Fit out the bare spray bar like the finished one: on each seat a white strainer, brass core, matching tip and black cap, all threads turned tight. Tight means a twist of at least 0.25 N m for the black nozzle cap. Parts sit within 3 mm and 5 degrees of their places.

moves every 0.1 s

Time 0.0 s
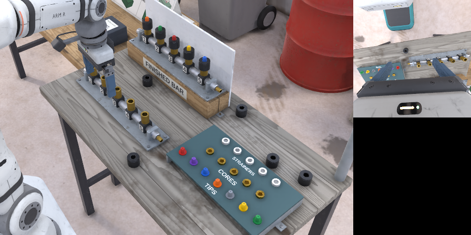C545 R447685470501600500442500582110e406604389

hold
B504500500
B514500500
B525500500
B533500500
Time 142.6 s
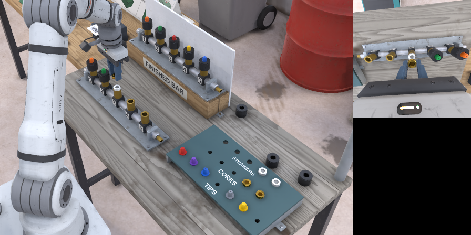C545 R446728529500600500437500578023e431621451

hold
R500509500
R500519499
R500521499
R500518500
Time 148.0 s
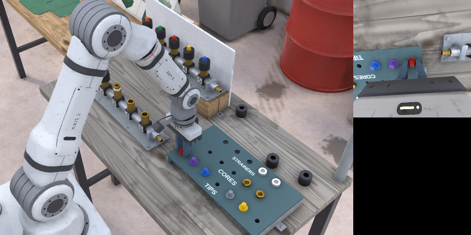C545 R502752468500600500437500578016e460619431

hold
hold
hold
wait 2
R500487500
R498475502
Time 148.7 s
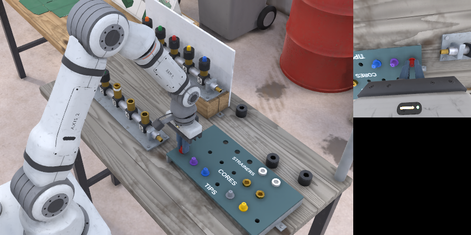C545 R502748468500600500437500578012e458618430

R489472511
R480476522
R473481532
R468484537
R465486539
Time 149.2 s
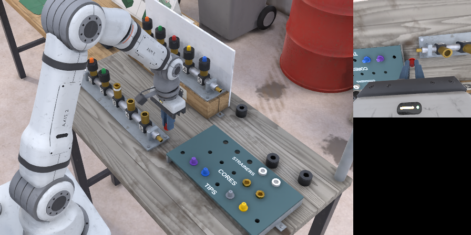C545 R488737483500600500437500578012e448613430

R464487540
R465487540
R465487540
R465487540
R465487540
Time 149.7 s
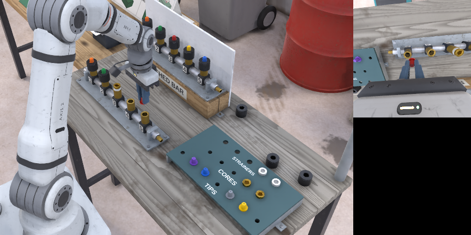C545 R469730504500600500437500578012e439614436

R465488539
R465487539
R465488540
R466490539
R473496531
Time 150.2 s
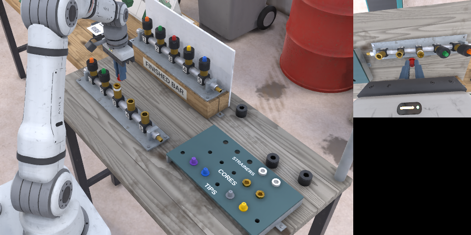C545 R450724525500600500437500578012e432617446

R481502521
R491503511
R497501504500500500500
hold
hold
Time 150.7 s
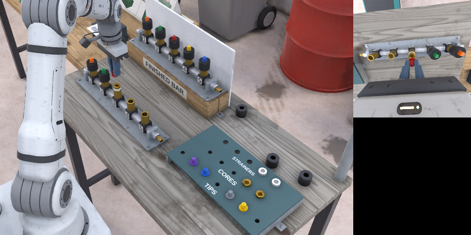C545 R446725529500600500437500578012e430620450

R500510499
R500519499
R500522499
R500519500
R500515499
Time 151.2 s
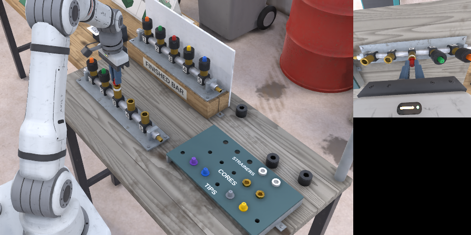C545 R446734529500600500437500578012e431622453

R500511500
R500505500
hold
hold
R500501500500500500511
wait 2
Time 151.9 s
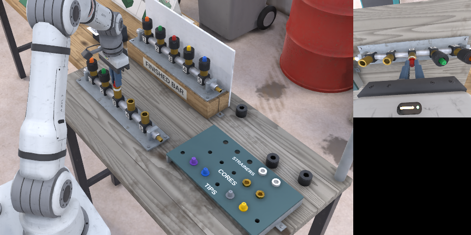C545 R446736529500600500437500578014e431623454

hold
R500499500
hold
hold
hold
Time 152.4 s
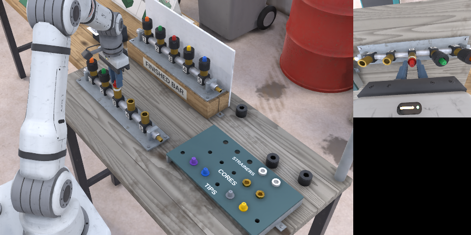C545 R446736529500600500437500578023e431623454

R500487500
R502476498500500500529
R510474489501498500500
R521480479501496499500
R531489470502491498500
